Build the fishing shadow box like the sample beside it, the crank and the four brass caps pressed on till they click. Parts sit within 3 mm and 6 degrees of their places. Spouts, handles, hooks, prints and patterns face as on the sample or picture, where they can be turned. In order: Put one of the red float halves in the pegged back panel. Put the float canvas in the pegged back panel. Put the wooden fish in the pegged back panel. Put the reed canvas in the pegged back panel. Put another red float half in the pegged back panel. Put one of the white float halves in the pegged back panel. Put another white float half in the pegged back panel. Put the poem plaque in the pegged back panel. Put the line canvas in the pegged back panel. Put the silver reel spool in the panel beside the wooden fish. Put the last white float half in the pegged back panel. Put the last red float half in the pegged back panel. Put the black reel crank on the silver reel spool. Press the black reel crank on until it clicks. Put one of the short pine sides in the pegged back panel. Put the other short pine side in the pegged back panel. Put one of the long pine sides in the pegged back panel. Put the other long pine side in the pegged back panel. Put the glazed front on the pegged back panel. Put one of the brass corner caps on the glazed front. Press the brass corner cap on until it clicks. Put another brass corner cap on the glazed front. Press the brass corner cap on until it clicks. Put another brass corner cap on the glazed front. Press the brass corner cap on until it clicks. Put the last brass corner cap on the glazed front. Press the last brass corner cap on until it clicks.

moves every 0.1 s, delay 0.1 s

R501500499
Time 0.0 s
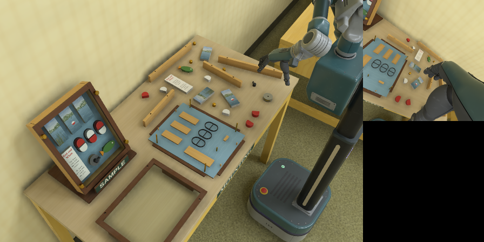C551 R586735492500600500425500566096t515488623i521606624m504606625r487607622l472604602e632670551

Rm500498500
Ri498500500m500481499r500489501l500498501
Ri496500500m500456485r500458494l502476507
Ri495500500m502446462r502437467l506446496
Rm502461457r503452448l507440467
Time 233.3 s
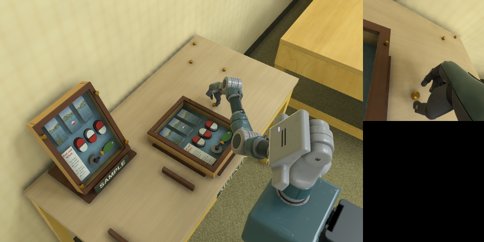C551 R541828545500600500459500591021t515522624i515572625m506543575r490540566l479539560e561776442

R500502499t500501500
R500506499500500499500t500505500i500496500
R501508499t500505500
R501509498t500505500i500495500
R501507498t500505500i500495500
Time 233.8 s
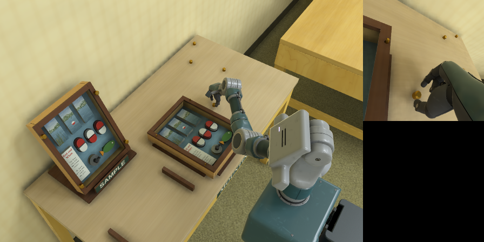C551 R541830545501600500459501591014t515526624i516568625m506543575r490540566l479539560e562776442

R500506498t500504500i500495500
Rt500504500i500495500
R500501498t500504500i500495500
Rt500505500i500495500
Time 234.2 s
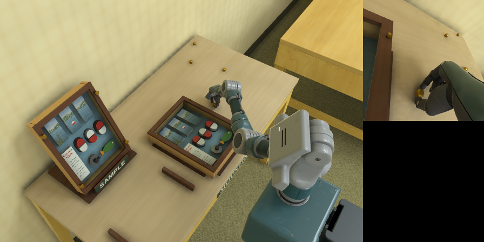C551 R541833545501600500459501591007t515531625i516563626m506543575r490540566l479539560e563776443

R500500498t500502499i500497499
Rt500506498i501493498m500500498r500500498l500500499
Rt501511496i502489496m500500497r500500497l500500497
Rt501512496m500500497
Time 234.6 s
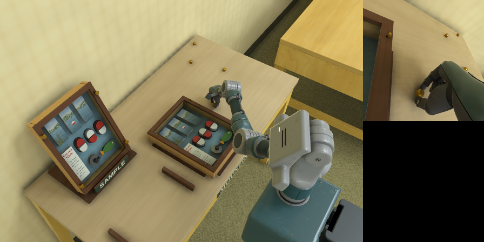C551 R541833545501600500459500591005t515532624i515561625m506543574r490540565l479539559e563776443

R500494498t501512496i502489496m500500497r500500497l501501497
R500485498t501512497m500500497r500500497
R501472496501502500500m500500497l501501498
R503461493501506500500m500500497r500500497l500500498
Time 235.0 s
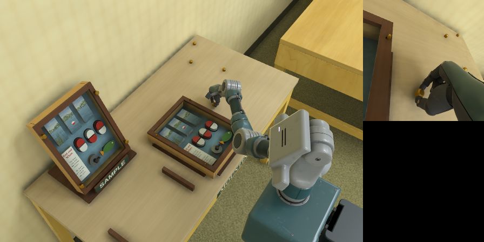C551 R541830545501600500459501591004t515533624i516560625m506544570r490540561l479540555e561777441

R509455484500513500500
R515453473500518500500i501489497m500500497r500501497l500500498
R521461460500522500500e479514467
R527474450500525499500m500500497r500501498l500501498e479517459
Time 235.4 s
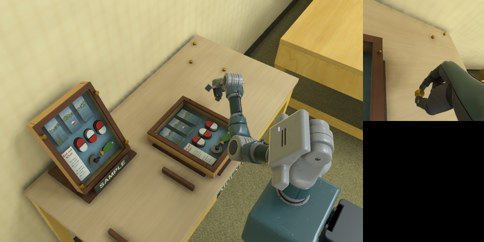C551 R545812538501600501477499597004t515533624i515561625m507544566r490541558l479540553e555781431

R530487443499526499500
R533497441499525499500e501524454
R532503444499523500500m500501498r500501499l500501499e522529458
R529508450499519500500e538530464
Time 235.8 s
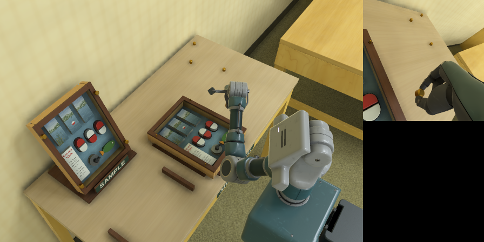C551 R556808516501600501511499599004t515533624i515561626m507544564r490541557l478541551e554791412

R522512461499513500500e539525472
R514517475499507499500r499501500e535517481
R506516487e525510490
R502509494
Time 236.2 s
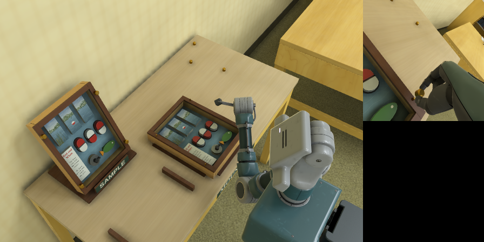C551 R564813503501600500527500596005t515533624i515561626m507545562r490542556l478542551e567799403

hold
hold
hold
hold
R500499499502500500500e505502500
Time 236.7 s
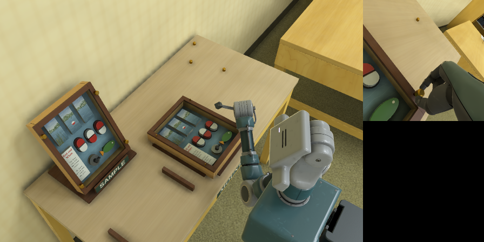C551 R564814502501600500527500596005t515533624i515561626m507545562r489543556l478542551e568799403

R499500499503500501500e510503499
R499503499e513503499
R500504500e512502501
R501506499e512502502
